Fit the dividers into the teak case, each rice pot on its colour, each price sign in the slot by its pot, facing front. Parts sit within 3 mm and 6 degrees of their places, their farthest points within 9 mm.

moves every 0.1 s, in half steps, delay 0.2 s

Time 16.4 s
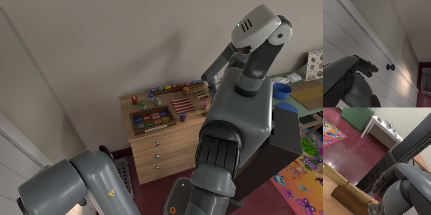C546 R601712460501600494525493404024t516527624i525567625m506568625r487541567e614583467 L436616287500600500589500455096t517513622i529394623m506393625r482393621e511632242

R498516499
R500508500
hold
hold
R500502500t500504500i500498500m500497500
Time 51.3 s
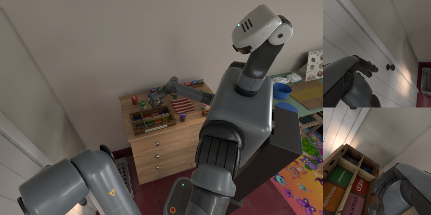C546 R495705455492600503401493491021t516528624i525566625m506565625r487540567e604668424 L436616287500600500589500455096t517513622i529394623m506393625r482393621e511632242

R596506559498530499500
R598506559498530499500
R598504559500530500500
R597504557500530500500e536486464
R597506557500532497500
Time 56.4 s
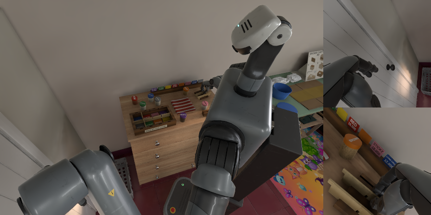C546 R593723516497600505446494584000t516539623i524554625m506553624r487538561e629660408 L436616287500600500589500455096t517513622i529394623m506393625r482393621e511632242

Rr500498502
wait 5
R500490500
R500478500
R500460500
R495444496500498500500
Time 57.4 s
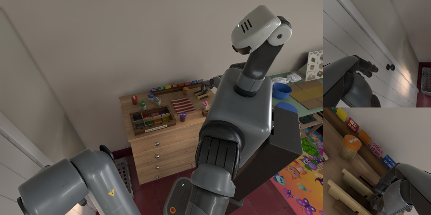C546 R593721516497600505446494584000t516539623i524554625m506553624r487535564e629660408 L436616287500600500589500455096t517513622i529394623m506393625r482393621e511632242

R483430490500492500500
R468424479500488500500
R447436464500480500500
R429458451500472500500
R413480442498468499500
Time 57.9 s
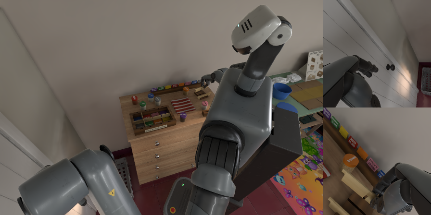C546 R588705513497600506441493581000t516539623i524554625m506553624r487535564e634657407 L436616287500600500589500455096t517513622i529394623m506393625r482393621e511632242

R407494441498466499500
R406502439499464502500e492504504
R406504439499464502500e490506507
R407504438499464502500e489508512
R407502438499464502500
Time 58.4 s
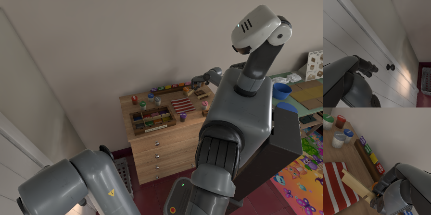C546 R564701497496600504419494559000t516539623i524554625m506553624r487535564e635656407 L436616287500600500589500455096t517513622i529394623m506393625r482393621e511632242

R406500439499464502500
R406502439500464500500
R406502439500464500500
R406502439499466502500
R407502438499466502500
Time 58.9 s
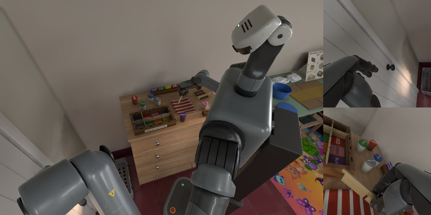C546 R542702481495600502405494532000t516539623i524554625m506553624r487535564e631658412 L436616287500600500589500455096t517513622i529394623m506393625r482393621e511632242

R405502437499464502500
R405500437499464502500e446518540
R407502438499464502500e439518537
R407502438500464500500
R406502439500466500500
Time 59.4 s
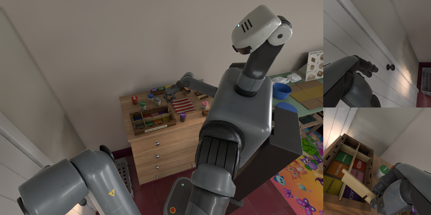C546 R514703463494600500400494496000t516539623i524554625m506553624r487535564e620662423 L436616287500600500589500455096t517513622i529394623m506393625r482393621e511632242

R409504442499466502500
R418506446499468502500
R434512455499476502500
R451520465499482502500
R474522481
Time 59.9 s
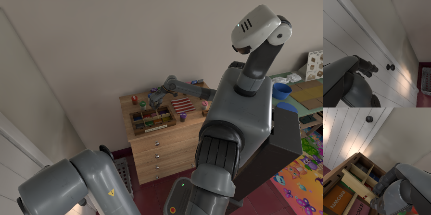C546 R490704447495600498406494466000t516539623i524554625m506553624r487535564e601665433 L436616287500600500589500455096t517513622i529394623m506393625r482393621e511632242

R492518494502496501500
R500510500
hold
hold
hold
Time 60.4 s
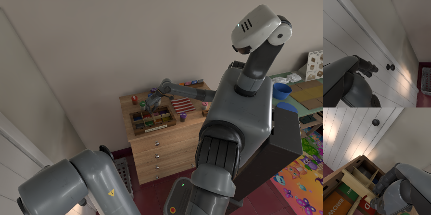C546 R485709444494600498409494460000t516539623i524554625m506553624r487535564e594666435 L436616287500600500589500455096t517513622i529394623m506393625r482393621e511632242

R500506497498500499500
R500514497
R498514499
R500510500
R502508501
R502510501
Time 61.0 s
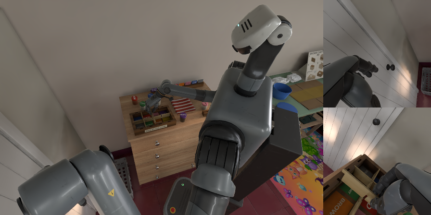C546 R485711444495600497409494460000t516539623i524554625m506553624r487535564e594666434 L436616287500600500589500455096t517513622i529394623m506393625r482393621e511632242

R500510500
R501510498502500501500
R501510498503500502500e501506488
R501510498
R500510497503500500500
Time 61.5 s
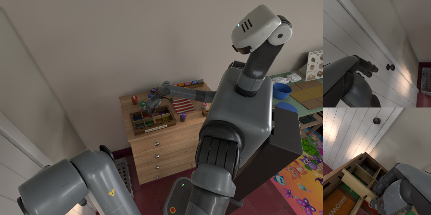C546 R485713444494600498409494460000t516539623i524554625m506553624r487535564e594666434 L436616287500600500589500455096t517513622i529394623m506393625r482393621e511632242

R498512499503500500500
R500510500502500501500
R501510498
R501510498
R500510500
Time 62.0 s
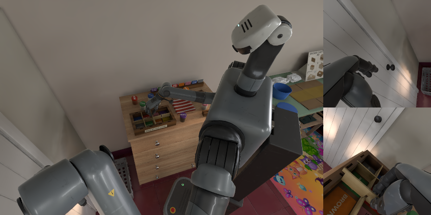C546 R485715444494600500409494460000t516539623i524554625m506553624r487535564e594667432 L436616287500600500589500455096t517513622i529394623m506393625r482393621e511632242

R500508500
hold
hold
hold
R501502498502502501500
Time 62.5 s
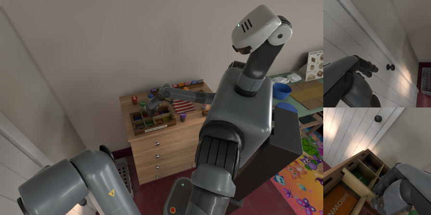C546 R485717444493600500409494460000t516539623i524554625m506553624r487535564e594667432 L436616287500600500589500455096t517513622i529394623m506393625r482393621e511632242

R501502498502502504500
R501504498
R500506500
R500510500
R498510499
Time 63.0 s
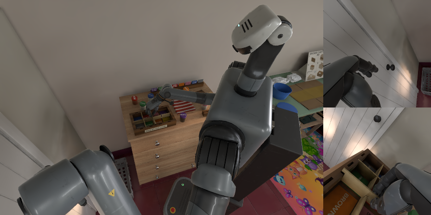C546 R485717444491600501408492461000t516539623i524554625m506553624r487535564e595667431 L436616287500600500589500455096t517513622i529394623m506393625r482393621e511632242

R498510499
R500512500
R501514498
R500516500
R500516500
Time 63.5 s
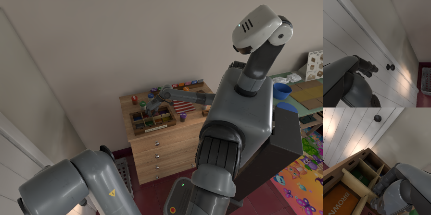C546 R485719443491600501408492461000t516539623i524554625m506553624r487535564e595667431 L437616287500600500589500455096t517513622i529394623m506393625r482393621e511632242

hold
hold
hold
Rt502512496i499493497m500494497
Rt501500500i500499500m500499500
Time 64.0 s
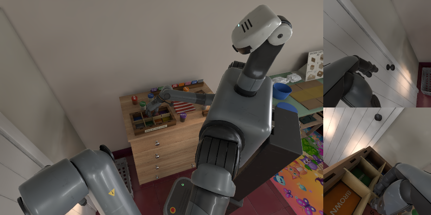C546 R485720444491600501408492461000t516539623i524554625m506553624r487535564e595668431 L436616287500600500589500455096t517513622i529394623m506393625r482393621e511632242

Rt500499500i500501500m500501500
Rt500499500i500502500m500502500
Rt500499500i500503500m500502500
Rt500498500i500503500m500503500
Rt500491500i501511500m500509500r500502501
Rt500491500i501513500m500509500r500503502
R500500497t500494500i501513500m500507500r500504502
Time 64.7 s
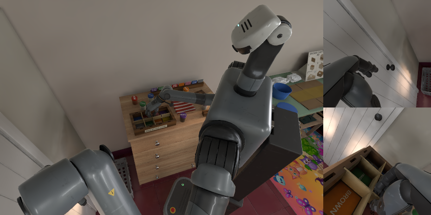C546 R485721444492600501408493461005t516535623i524557624m506557625r487535564e595668431 L436616287500600500589500455096t517513622i529394623m506393625r482393621e511632242

Ri501510500r500503502
R499498494500500500500
R499498494r500501501
Ri500502500
Ri500501501
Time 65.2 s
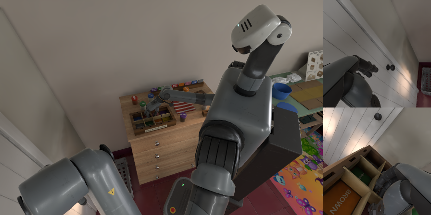C546 R485721444492600501408493461023t516528623i526569624m506565625r487540567e595668431 L436616287500600500589500455096t517513622i529394623m506393625r482393621e511632242

R500500497i500500501
R497498500i500500501
R498492503i500499500
R499482502i500499500
R500470503i500498500
R505458504500502500500i500497500
R521456512500508500500
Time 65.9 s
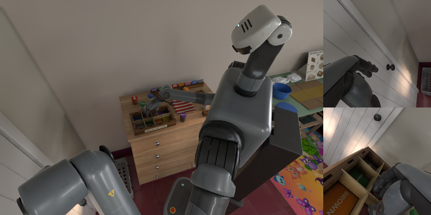C546 R485718444492600501408493461022t516528623i525568625m506565625r487540567e594667431 L436616287500600500589500455096t517513622i529394623m506393625r482393621e511632242

R540462526500514500500
R564474541498522499500
R581486551498528499500e569492473
R591496558500532500500e573492464
R594500558500534500500e571488460
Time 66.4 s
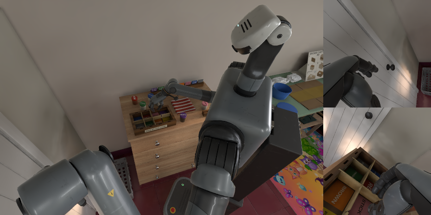C546 R495709451492600501404493473021t516528623i525565625m506565625r487540567e603666431 L436616287500600500589500455096t517513622i529394623m506393625r482393621e511632242

R594502558500534497500
R592502557498534499500
R593502555498534499500
R595502556498534499500
R595502556500534500500
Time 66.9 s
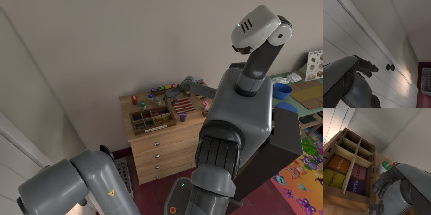C546 R520709467493600503400493504021t516528623i525565625m506565625r487540567e621662421 L436616287500600500589500455096t517513622i529394623m506393625r482393621e511632242

R596504555501534498500e533486455
R596504552500534497500
R596502552498534499500
R596502552500534500500
R597502550500536500500
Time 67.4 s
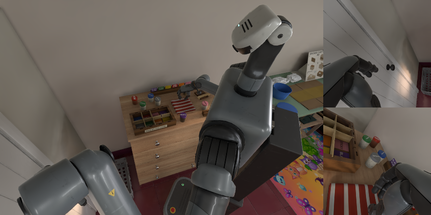C546 R546709481494600504407493535021t516528623i525565625m506565625r487540567e632657410 L436616287500600500589500455096t517513622i529394623m506393625r482393621e511632242

R598502549498536499500
R598502549498534499500
R598502549500534500500
R599504547500534500500
R595504546500534500500e497502488
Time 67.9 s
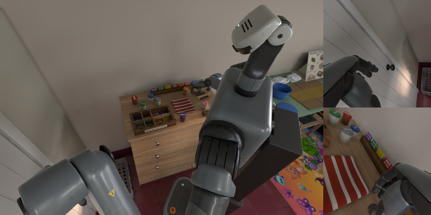C546 R572710495495600504423494563021t516528623i525565625m506565625r487540567e637654402 L436616287500600500589500455096t517513622i529394623m506393625r482393621e511632242

R590506543498532499500
R577510536498528499500
R561516529501522498500
R540520519501514498500
R519520508
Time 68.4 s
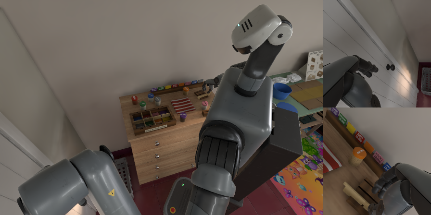C546 R596711506496600505444494583021t516528623i525565625m506565625r487540567e638653400 L436616287500600500589500455096t517513622i529394623m506393625r482393621e511632242

R505514504
hold
hold
R498500499
hold
R494504501
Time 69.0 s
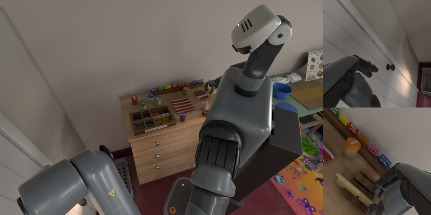C546 R600715508497600505447494585021t516528623i525565625m506565625r487540567e637654401 L436616287500600500589500455096t517513622i529394623m506393625r482393621e511632242

R485512504
R483522503500498500500
R489530502
R497528500
R500520500
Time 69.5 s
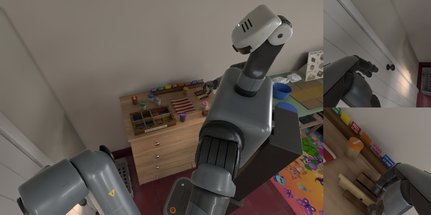C546 R597718508497600505447494584021t516528623i525565625m506565625r487540567e635656401 L436616287500600500589500455096t517513622i529394623m506393625r482393621e511632242

R501512498
hold
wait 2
R500502500t500504500i500495500m500495500
R500504500
Rt500504500i500495500m500495500
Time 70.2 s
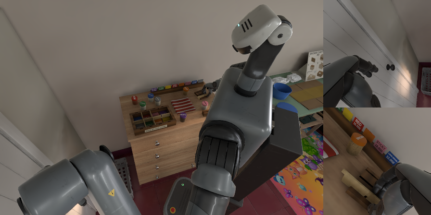C546 R597722508497600505447494584021t516528623i525565625m506565625r487540567e634657402 L436616287500600500589500455096t517513622i529394623m506393625r482393621e511632242

Rt500504500i500495500m500494500
Rt500504500i500495500m500495500
Rt500504500i499495500m500494500
Rt500504500i499494500m500494500
Rt500504500i500495500
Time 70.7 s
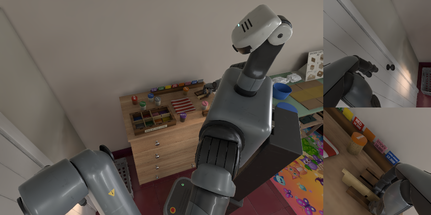C546 R597723508497600505447494584007t517534623i524558625m506557625r487540567e634657402 L436616287500600500589500455096t517513622i529394623m506393625r482393621e511632242

Rt501500500i500498499m500499499
Rt501510497i500495498m500496497r500501499
Rt502519492i499491495m500491494r500500497
Rt503526489i499488495m500489494
Rm500489494r500500497
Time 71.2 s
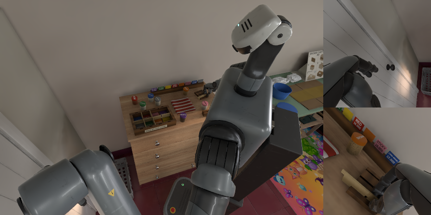C546 R597723508497600505447494584001t517536624i524554625m506553625r487540567e634657402 L436616287500600500589500455096t517513622i529394623m506393625r482393621e511632242

Ri499487495m500488494r500500497
Rt504523490r500496499
Rr500496499
Ri499487494r500497500
Rr500498501
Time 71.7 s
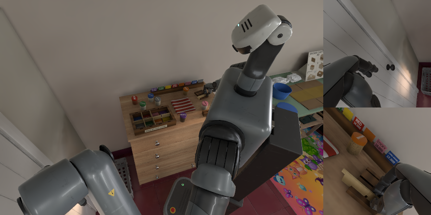C546 R597723508497600505447494584000t517538623i524554625m506552624r487539562e634657402 L436616287500600500589500455096t517513622i529394623m506393625r482393621e511632242

Rr500498502
hold
hold
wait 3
R500490500
R500478500
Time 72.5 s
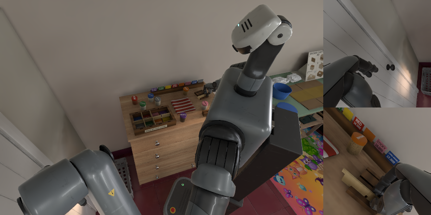C546 R597723508497600505447494584000t517538623i524553624m506552624r487535564e634657402 L436616287500600500589500455096t517513622i529394623m506393625r482393621e511632242

R500460500
R494444498500498500500
R483428490500492500500
R468424482500486500500
R446438469500478500500
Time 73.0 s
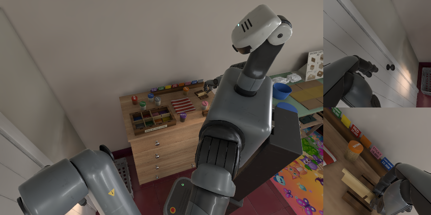C546 R596715508497600505446494584000t517538623i524553624m506552624r487535564e636655401 L436616287500600500589500455096t517513622i529394623m506393625r482393621e511632242

R426458459499470502500
R415480454499464502500e505496506
R410496450499462502500
R407502448500460500500
R407502448500460500500
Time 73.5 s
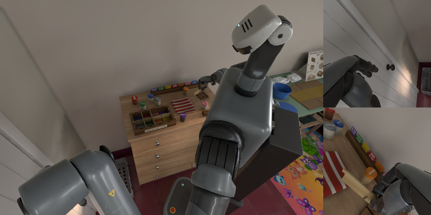C546 R578701498496600504426494567000t517538623i524553624m506552624r487535564e640651401 L436616287500600500589500455096t517513622i529394623m506393625r482393621e511632242

R408502446499460502500
R408502446499462502500
R408502446499462502500
R408504443499460502500
R408502443499460502500
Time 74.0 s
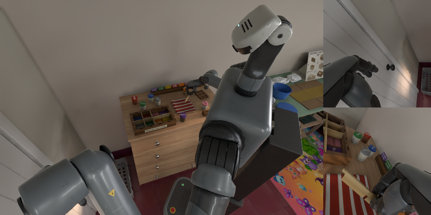C546 R553702483495600503407494537000t517538623i524553624m506552624r487535564e639652408 L436616287500600500589500455096t517513622i529394623m506393625r482393621e511632242

R408502443500462500500
R409502442500462500500e460520545
R409502442499460502500
R409502442499460502500
R409502442499462502500
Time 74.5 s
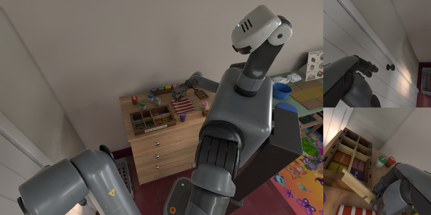C546 R529703467494600500400494501000t517538623i524553624m506552624r487535564e632655420 L436616287500600500589500455096t517513622i529394623m506393625r482393621e511632242

R413504442499464502500
R418508446500466500500
R436514456500472500500
R452518468499478502500e453514513
R474520481500488503500
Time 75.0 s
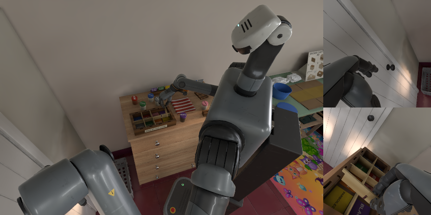C546 R506705452495600498406495467000t517538623i524553624m506552624r487535564e616660434 L436616287500600500589500455096t517513622i529394623m506393625r482393621e511632242

R490518493
R501512498500500500500
hold
R500500500
hold
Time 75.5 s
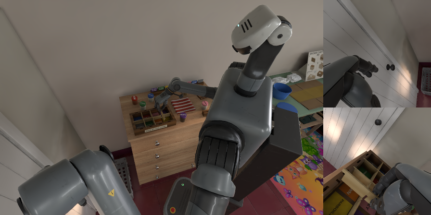C546 R501709449495600498408494460000t517538623i524553624m506552624r487535564e609662435 L436616287500600500589500455096t517513622i529394623m506393625r482393621e511632242

hold
hold
R500506500500498500500
R497510500501496498500
R497512500
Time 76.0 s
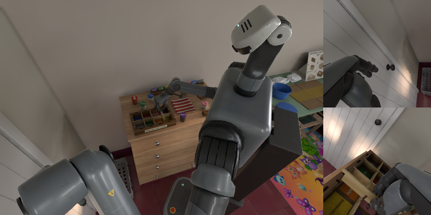C546 R501709449494600498408494460000t517538623i524553624m506552624r487535564e609662435 L436616287500600500589500455096t517513622i529394623m506393625r482393621e511632242

R499510502
R500510500
R501510498
R501510498503500500500
R501510498504500501500
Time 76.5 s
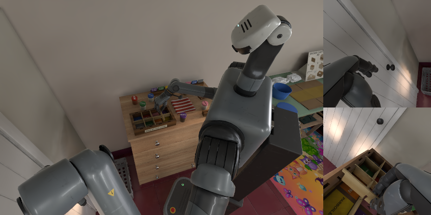C546 R500712449495600498409495459000t517538623i524553624m506552624r487535564e608662436 L436616287500600500589500455096t517513622i529394623m506393625r482393621e511632242

R500510500
R500510500502500501500
R500510500503500502500
R500510500
R500510500
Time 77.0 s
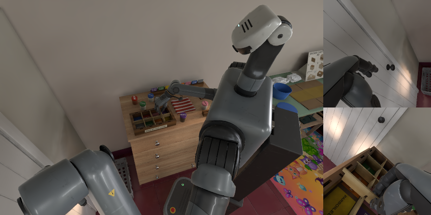C546 R501714449494600501409495458000t517538623i524553624m506552624r487535564e608662435 L436616287500600500589500455096t517513622i529394623m506393625r482393621e511632242

R500510500
R500510500
R500510500
R500508500
hold
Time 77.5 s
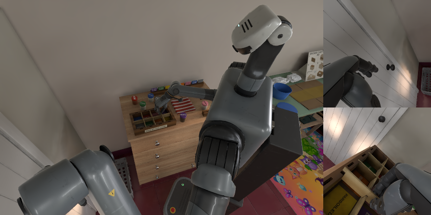C546 R500716449494600501409495458000t517538623i524553624m506552624r487535564e608663434 L436616287500600500589500455096t517513622i529394623m506393625r482393621e511632242

hold
hold
R500502500504502501500
R500502500506502502500
R500504500
R500508500
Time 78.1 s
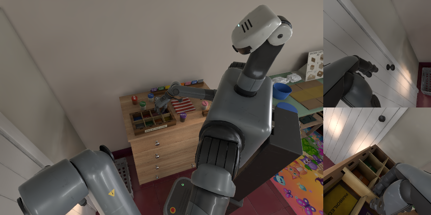C546 R500717449494600502409495459000t517538623i524553624m506552624r487535564e608663434 L436616287500600500589500455096t517513622i529394623m506393625r482393621e511632242

R500510500
R500510500
R502512501
R502512501
R500514500
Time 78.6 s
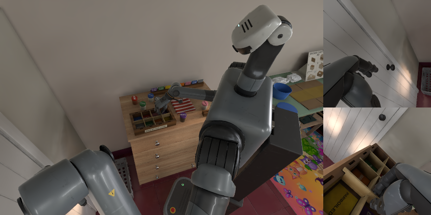C546 R500718449493600504409495459000t517538623i524553624m506552624r487535564e609663433 L436616287500600500589500455096t517513622i529394623m506393625r482393621e511632242

R500512500
R500510500
hold
hold
hold
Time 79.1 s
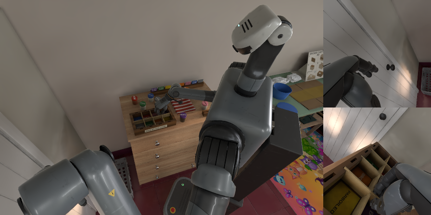C546 R501720449493600504409495459000t517538623i524553624m506552624r487535564e608663433 L436616287500600500589500455096t517513622i529394623m506393625r482393621e511632242

Rt502512496i499494498m500494497
Rt500501500i500499500m500499500
Rt500499500i500501500m500501500
Rt500499500i500502500m500502500
Rt500499499i500503499m500502499
Rt500498500i500503500m500503500
Rt500491500i501511500m500511500r500502501
Rt500485500i502517500m500516500r500504502
Rt500482500i502526499m500519500r500504502
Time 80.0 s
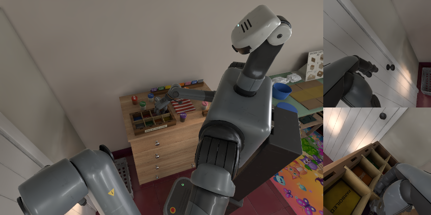C546 R500721449493600504409495459004t517535623i524555624m506555624r487535564e608663433 L436616287500600500589500455096t517513622i529394623m506393625r482393621e511632242

Rt500482500i503530498m500518500r500503502
R499500494500500500500t500484500i503532497m500517500r500502501
Rt500490500i503526497
hold
Ri501508499
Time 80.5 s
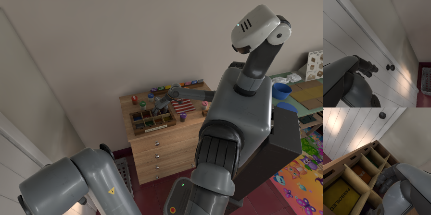C546 R500721450493600504409495460055t517512623i527586622m506580625r487539567e608663433 L436616288500600500589500455096t517513622i529394623m506393625r482393621e511632242

Ri500504500
Ri500501501
Ri500498502
Ri500496502
R500500493i499495502
R501500498i499494501
